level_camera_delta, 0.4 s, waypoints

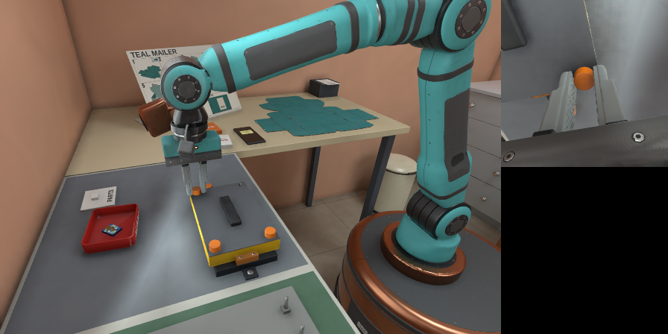R -113 338 503, 1 100 0, -94 1 -34, 19. Base. Camera 395, 1 49 87, 100 -2 0

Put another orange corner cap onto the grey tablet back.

R500501500500500501515
